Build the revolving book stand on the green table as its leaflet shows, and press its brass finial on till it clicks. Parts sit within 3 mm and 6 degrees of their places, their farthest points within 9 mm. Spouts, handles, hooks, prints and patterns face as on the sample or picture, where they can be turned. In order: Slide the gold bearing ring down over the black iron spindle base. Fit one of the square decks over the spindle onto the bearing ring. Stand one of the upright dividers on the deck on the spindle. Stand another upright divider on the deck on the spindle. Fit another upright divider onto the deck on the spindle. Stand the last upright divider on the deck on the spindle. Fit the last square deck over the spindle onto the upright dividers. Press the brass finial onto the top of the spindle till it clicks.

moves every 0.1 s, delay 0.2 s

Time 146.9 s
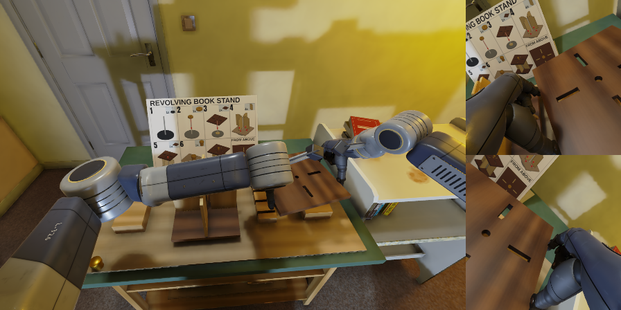C540 R567606358501600500474500597060t511496625i513597625m506543572r490541564l479539558e621567271 L518606342520598505527500404061t513506624i513403626m506456573r490460565l479461559e439572312

R462471492500502500500e487477523 L466472498501504500500
R461473492500503500500e485477524 L465473498500504500500
R459476492500503500500 L463475499500504500500
R457479493501503501500e478489530 L461479499501504500500
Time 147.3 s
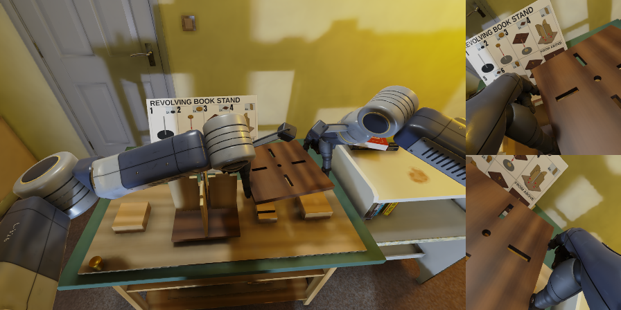C540 R554594356500600500479500598060t511496625i513598625m506543572r490541564l479539558e617558279 L504595342520598505522500402061t512505625i513402626m506456573r490460565l479461559e425568309

R456482493501503501500e475494532 L459483500501504499500
R455487493500503500500e471496534 L458488501500505499500
R454493494500503500500e466501536 L458494501500505500500
R453499495500504500500e466500533 L458500502501504500500
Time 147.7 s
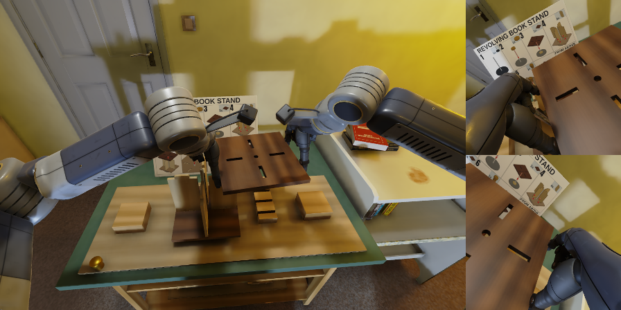C540 R537586354500600500484500599060t511496625i513598625m506543572r490541564l479539558e609552290 L487586342520598504517500401061t512505625i513401626m506456573r490460565l479461559e410567303

R454505496500503500500 L458505503501504500500
R455509496501503500500 L460509503500504499500
R457513497501503501500 L462513503500504499500
R463515498500502501500 L468515502501504500500e480518472
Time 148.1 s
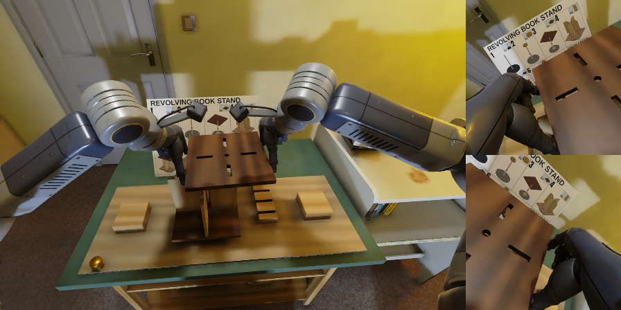C540 R519586352501600500490501599060t511496625i513598625m506543572r490541564l479539558e596552303 L469586344520598502512500401061t512505625i513401626m506456573r490460565l479461559e395572292

R476515498 L480515501
R488511498 L493512500
R495505498501500501500 L501506499
hold
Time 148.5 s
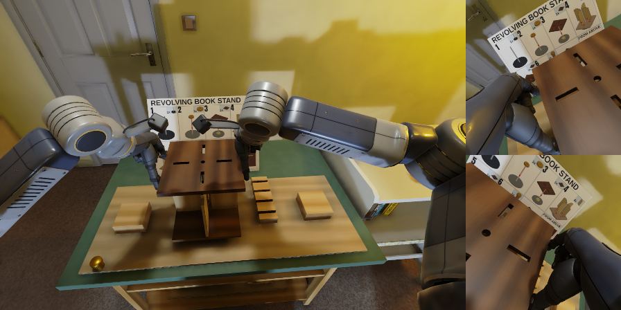C540 R506593352501600499493501600060t511496625i513598625m506543572r490541564l479539558e585553311 L455593345520598501507500400061t512505625i513401626m506456573r490460565l479461559e388580281

hold
hold
R498499499e499497500 L503499498501501499500
R498500499502500500500 L504500499
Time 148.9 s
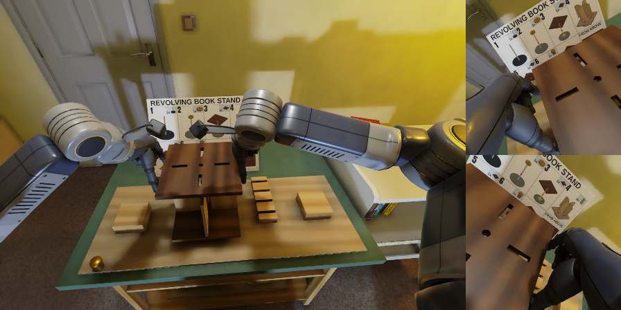C540 R505595352500600500494500600060t511496625i513598625m506543572r490541564l479539558e583554311 L454595346520598501507500400061t512505625i513401626m506456573r490460565l479461559e387582280

R498504498 L504504499502501500500
R498507498 L504507498
R498507498501499501500 L503508498
R498506498 L503507498
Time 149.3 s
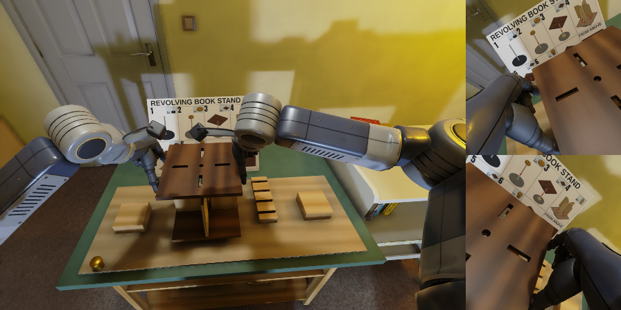C540 R505596352501600501494499600060t511496625i513598625m506543572r490541564l479539558e584554311 L454596346520598503507501400061t512505625i513401626m506456573r490460565l479461559e387583279

R498504498 L504504498
hold
hold
hold
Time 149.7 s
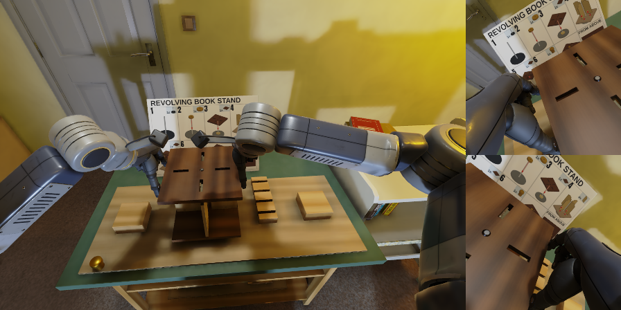C540 R505599352500600502494498600060t511496625i513598625m506543572r490541564l479539558e584556311 L454599346520598503507502400061t512505625i513401626m506456573r490460565l479461559e387585278

R498499499 L503501499
R498501499500499500500 L503503499500501499500
R498503499 L503504499
R498503498 L503504499
R498503498 L503504498
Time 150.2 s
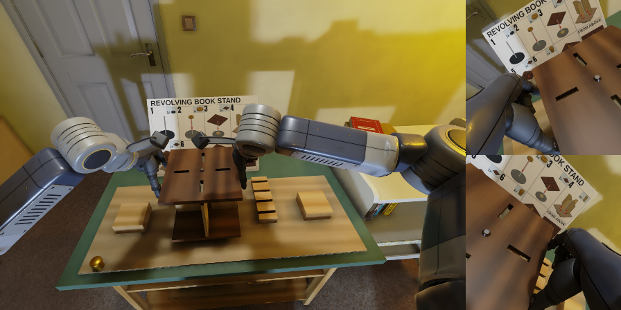C540 R505600352501600502494499600060t511496625i513598625m506543572r490541564l479539558e584556311 L454600346520598503507501400061t512505625i513401626m506456573r490460565l479461559e387586278

R498504499 L503504498
hold
hold
R498500498500500500500
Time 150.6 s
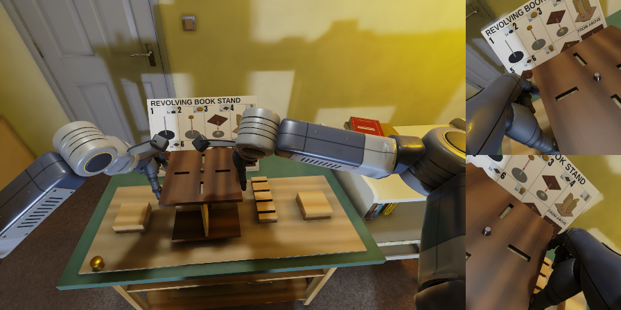C540 R505601352501600502494498600060t511496625i513598625m506543572r490541564l479539558e584557311 L454602346521598503507502400061t512505625i513401625m506456573r490460565l479461559e387587277

hold
hold
R502500499 L498500498
R507498499t504499500 L494498498
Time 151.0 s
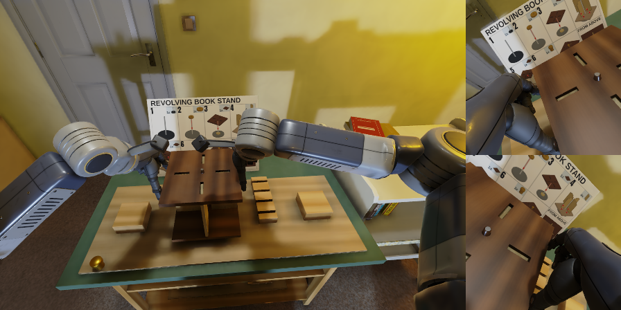C540 R505602352501600502494498600060t511496625i513598625m506543572r490541564l479539558e584557311 L454602346521598503507502400061t512505625i513401625m506456573r490460565l479461559e387587277

R507491499t503498500i501502500m500500501r500500501l500500501e507493496 L493490498t502501500m500500499l500500499
R505483500499499501500t501497500i501503500m500500502r500500502 L495481498499499500500t500503499i500498499m500500501r500500501l500500501
R500482500499499503500 L504482500499499496500
R496486499499500506500i500501500 L513488504500500493500e504497508
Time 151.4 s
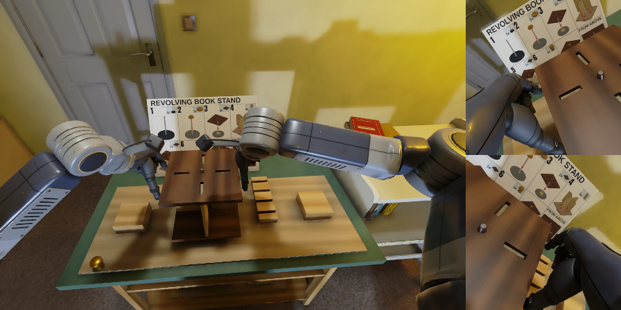C540 R507600352500600501494499600061t515495625i515598625m506543572r490541564l479539558e586556310 L452600345521598503506501400062t515505625i515401626m506456573r490460565l479461558e386587276

R493493499499500509500 L519495507500500491500i500497499e506502508
R492498499499500510500 L521499507500500489500
R492500498499500511500 L517505505501500492500
R492500498499500511500 L509508502501500496500
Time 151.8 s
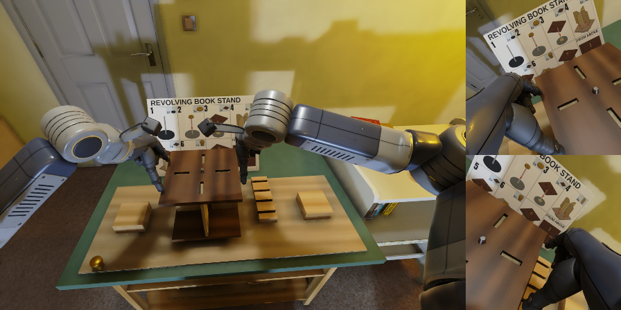C540 R505594352492600500493500600065t515492624i515601625m506543574r490541566l478539559e588556309 L456595347530595502507500400063t515508624i515403626m506456574r490460566l479461559e388585279

R492500498499500511500 L504509499
R491500498499500511500 L501510499i500497499
R491501498500500511500 L501511499
R492502499500500510500 L501512499i500496499
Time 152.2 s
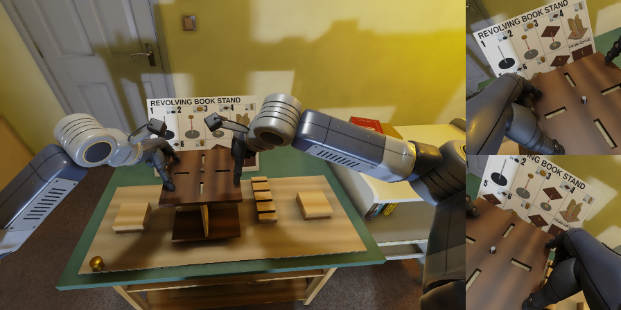C540 R501595352476597498493500600065t515492624i515601625m506543574r490541566l478539559e590562308 L461597349537593503507500400064t515508624i515403626m506456574r490460566l479461560e390590279

R495506500499500506500e502509498 L501510499499500500500t500498501
R498509500e501505499 Lt499498501i500495499
R500510501500500501500e503506498 Li499495498
R501511500 Lt498498500i499494498
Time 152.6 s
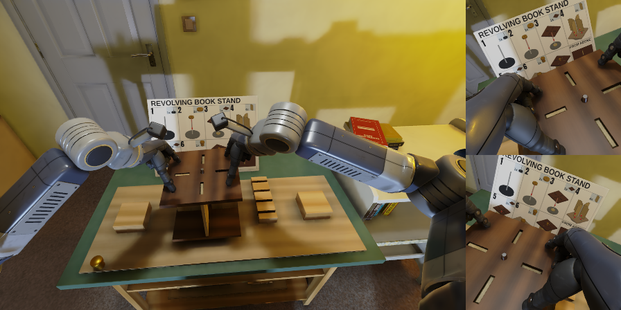C540 R497596352463593497493500600065t515492624i515601625m506543574r490541566l478539559e592569308 L461599350538593504507501400065t516508624i516401626m506456574r490460566l479461560e390591279

R501509500 L502509499
R500509499
Lt497496501
Rt500502501 Lt496496501
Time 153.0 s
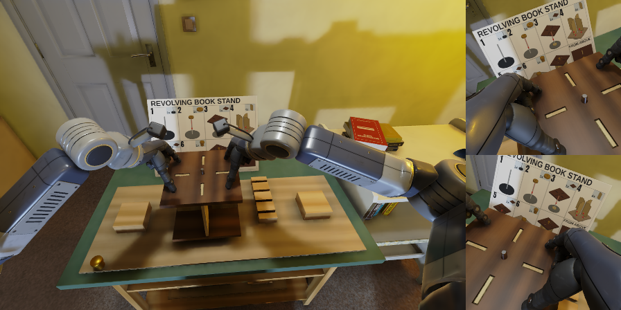C540 R497599352462592498493500600066t515491624i515601625m506543574r490541566l478539559e592570307 L461599350538592503507500400068t517510624i516398625m506456574r490460566l479461560e390591279

R499507499 L501506500t496496501i499499499
R499505499t499503501 L501504500i499500499
R500503499t499502500r500500499 L501503499t495496501
R500502499m500500499 L500502499i499502500
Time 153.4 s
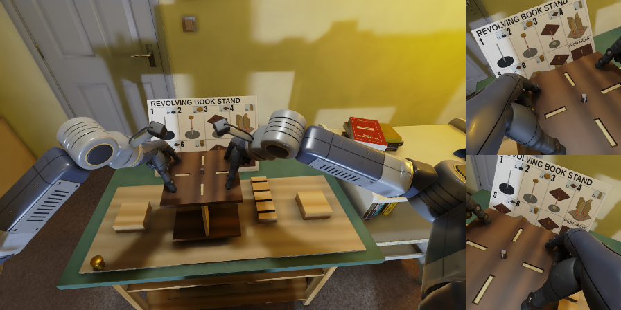C540 R497599353462592497493500600066t516491624i515601625m506543574r490541566l478539559e592571307 L461599350538592502507499400068t517509624i515396624m506456574r490460566l479461560e390591280

R500502499l501500499
Rt499503501i500499500r500500499 Lt496497500i500503501
hold
R500500499500500500500m500500499 L500500499500500500500t496496501i500503502
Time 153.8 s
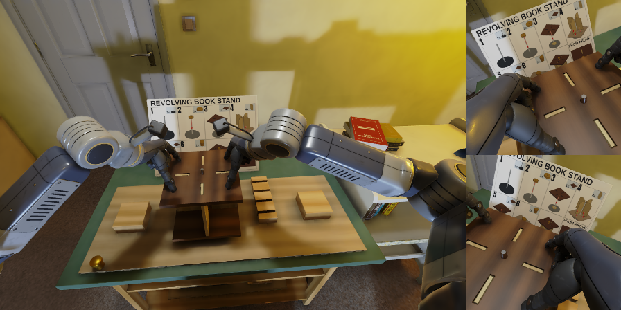C540 R497598352462593497493500600067t516491624i515601625m506543573r490541565l479539559e592570307 L461599349538593502507499400067t515508624i514396623m506456574r490460566l479461560e390591280

Lt496495501i500503502
hold
R500500499 Li500503501
hold
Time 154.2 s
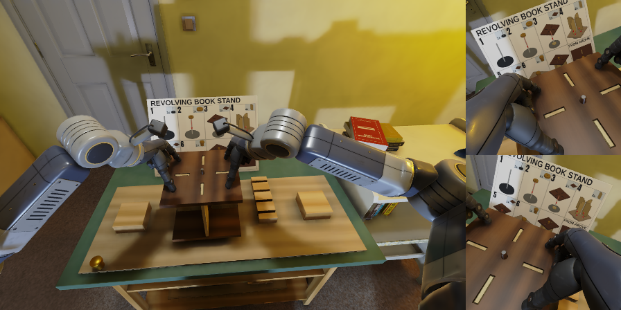C540 R497598352462592497493500600065t516492624i515601625m506543573r490541565l479539558e592570307 L462598349538592502507499400066t514507624i515398625m506456574r490460566l479461560e390591280

Lt499497501
R500502499 L500503499
R500505499 L500506499501501501500
R500505499500500499500m500500501 L500506499t499498500
R500504499 L500504499t499498500i501501500
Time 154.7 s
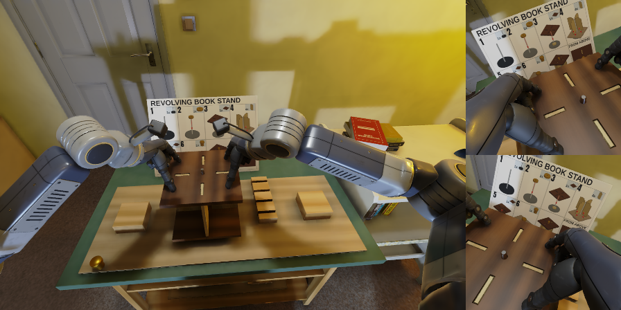C540 R497598352462593497493500600065t515492624i515601625m506543572r490541565l479539558e592570307 L462598349538592502507499400064t514507624i515399625m506456574r490460566l479461560e390591279

R500503500t499501500 Lt499497500i501500500
Li500499500
L501504499501500501500t498496501
hold
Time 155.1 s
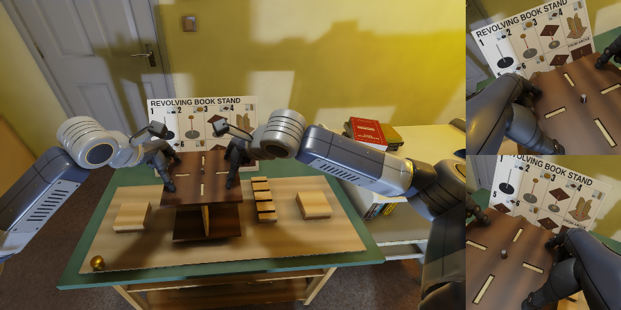C540 R497598352463593497493500600065t516492624i516601625m506543573r490541565l479539558e592570307 L461598350538593502507500400065t515508624i515401626m506456574r490460566l479461560e390591280

Lt498497501i500499499
R502499499t499501500i499500500r500500501l500500501 L499499499t498498500i500497499
R505493499t499500500i499501500 L495493499t498497501i500500499
R513485499t499498500i499502500m500500501 L485488494501502502500t500489500i500511500
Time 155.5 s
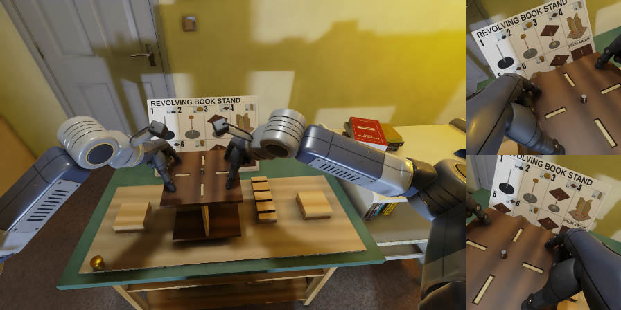C540 R497598352463593497493500600066t516492624i516601625m506543573r490541565l479539558e592570307 L461598350537593502506500400066t515508624i515399625m506456574r490460566l479461560e390591280

R523478498501500499500t500501500i500499500 L474486485502507504500t501488500i500515501
R534479495501500498500t500505501i500495501e521489484 L467495477502511506500t501491499i500514500
R542484495500500497500t500501500i500501500e527492478 L464508474502513507500t501492499i500514500
R546488495500500497500t500504501i501500500e528497474 L464519473502514508500t500488500i500512500
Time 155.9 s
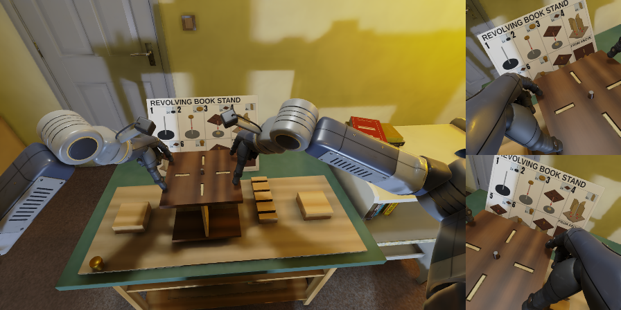C540 R502593351464593497493500600067t515491624i515601625m506543574r490541566l479539559e596568304 L455595346534594502502501400051t515498625i515408625m506456574r490460566l479461560e387589275

R546490496500500497500t500512503i500491502m500500498r500500498l500500498 L466524473502515508500t500491500i500508500
R547490496500500496500t501524503i501478502m500500497r500500497 L468527473502514508500t500499500i500501500e496519457
R547489495500499496500t501525502i501478501l501500497 L469529473502513508500t500498500i500501500e500519457
R545489495500499497500m500500497r500500497l501500497 L469530473502513508500t500497500e504519458
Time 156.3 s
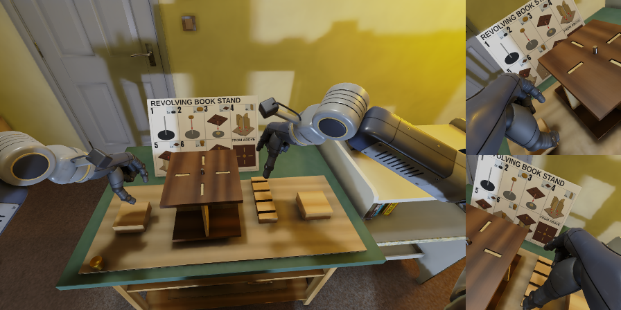C540 R522587350468595498493500600056t515497626i516594627m506543574r490541565l479539559e608566293 L439601335524597499481504402032t515487624i515423625m506456574r490460566l479461560e382596258

R542490496500500497500t500484497i499519497m501500500r499500500l501500500 L470530473502514507500
R533492497500500497500t499489497i499513497m500500503r500500502l499500503 L469530473502514507500t500494499i500507499
R522495498500500498500t499482497i498522497m500500504 L468529473501514508500t500499500i499500500
R511498498t499487498i499515497r500500502l500500502 L469528473501513508500i500499500
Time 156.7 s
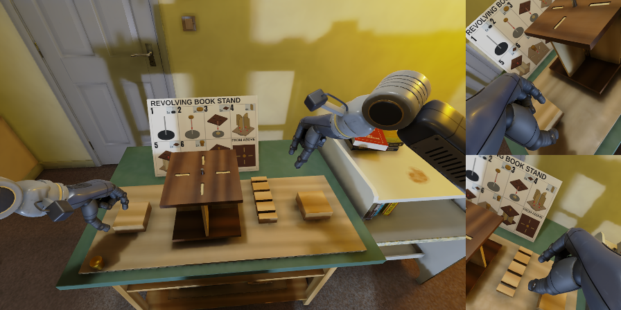C540 R541583348472596498492500600025t516518628i516572629m506543570r490540562l479539556e616567282 L425614324513599499462504408029t515484624i515423625m506456574r490460566l479461560e383605240

R504499499r500500502l500500501 L471527475502512507500
Ri500507499 L480524482501509505500e510507479
L491519492500505503500e506504489
L498512498
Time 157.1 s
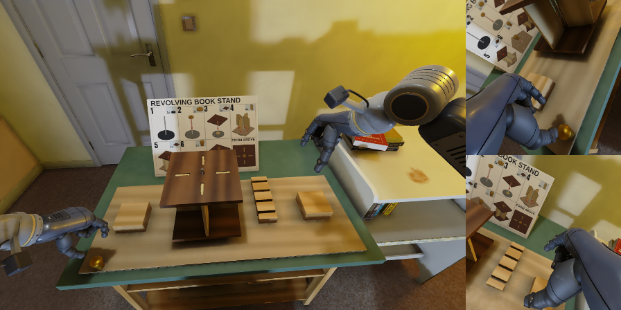C540 R548582348474597498492500600058t515497625i515596626m506543574r490540565l479539559e618568278 L411627313502600500445501417028t515483624i515424625m506456574r490460566l479461560e390611225

hold
hold
L500499499
hold
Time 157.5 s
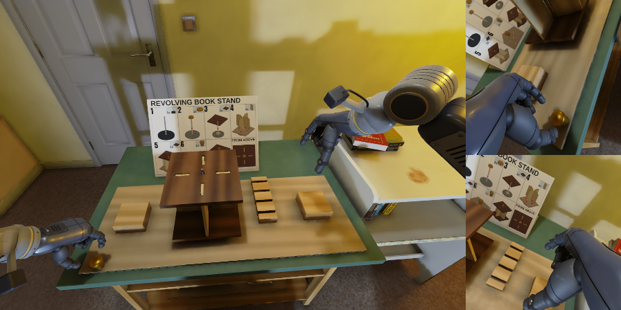C540 R548582348474597498492500600062t514495624i515598626m506543574r490540566l478539559e618568278 L409633311500600500441500419028t515483624i515424625m506456574r490460566l479461560e392613222

hold
hold
R501500499 L501500499
hold
R501500498
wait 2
L501506499
L501512499t500497500i500502500
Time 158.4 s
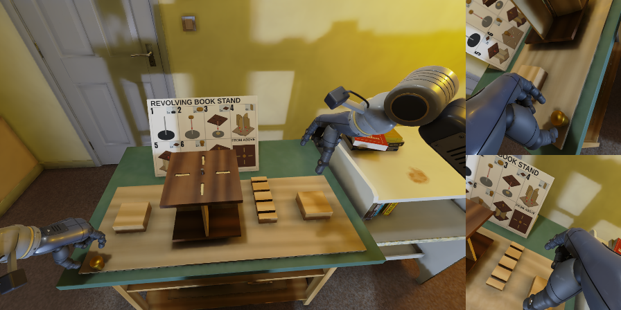C540 R548582348474597498492500600062t514495624i515598625m506543574r490540566l478539559e618568278 L409633311500600500441500419028t515483624i515424625m506456574r490460566l479461560e392613222

L500516499t500495500i500504500m500500499l500500499
L500517499t500498500i500502500m499500500l501500500
L500515499t500496500i500503500m500500499
L500512499t500501500i500499500m500500501
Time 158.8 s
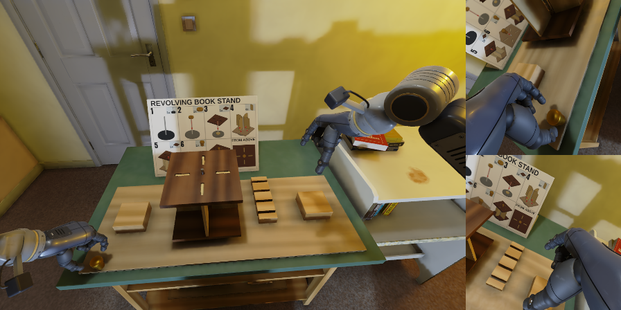C540 R548582348474597498492500600062t514495624i515598625m506543574r490540566l478539559e618568278 L409637311500600500441500419025t515481624i515425625m506456574r490460566l478461559e394615221

L500507499
hold
hold
Lt500496500i500503500
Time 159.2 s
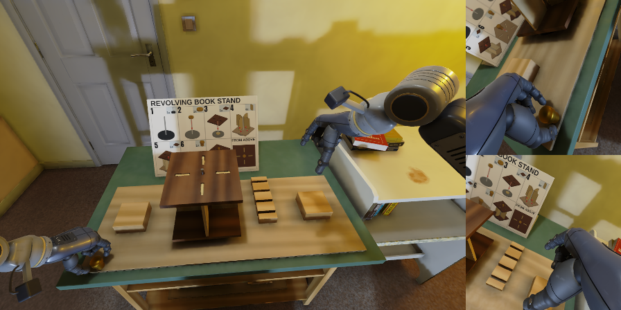C540 R548582348474597498492500600062t514495624i515598625m506543574r490540566l478539559e618568278 L409643311500600500441500419024t515480624i515426625m506456574r490460566l479461559e397618220

Lt500495500i500504500
Lt500495500
Lt500496500i500504500
Lt500496500i500504500
Lt500496500
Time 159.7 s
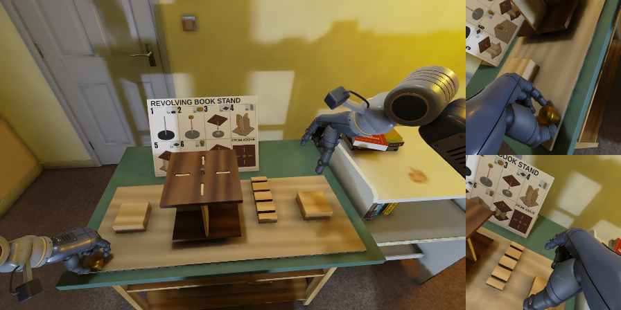C540 R548582348474597498492500600062t514495624i515598625m506543574r490540566l478539559e618568278 L409643311500600500441500419018t515476624i515429625m506456574r490460566l479461559e397618220

Lt500501500i500504500
Li500504500
Lt500497499i500502499
Lt501491498i501505498m500500497r500500498l500500498
Lr500500497
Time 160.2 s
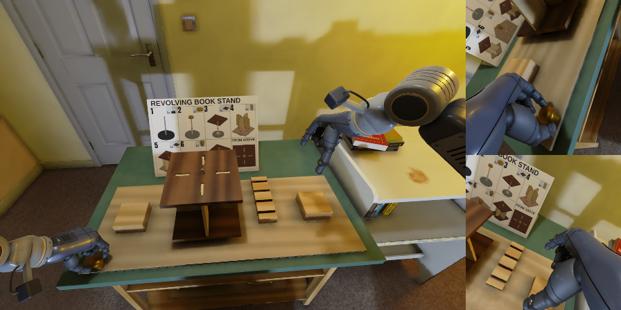C540 R548582348474597498492500600062t514495624i515598625m506543574r490540566l478539559e618568278 L409643311500600500441500419016t515475625i516433625m506456574r490460566l479461559e397618220

Li500505499m500500497l500500497
Lt500494499i500506499m500500497r500500497
Lm500500497r500500497l501500498
Lm500500497l501499498
L500499499m500500497r500500497l500499498
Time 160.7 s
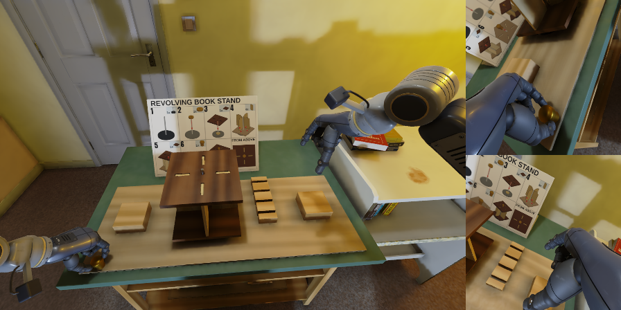C540 R548582348474597498492500600062t514495624i515598625m506543574r490540566l478539559e618568278 L409643311500600500441500419013t515472624i515433625m506456571r490460563l479461557e397618220

L500492499
L501483500m500500497r500499498l500499498
L507473505e484488511
L514465511e478483519
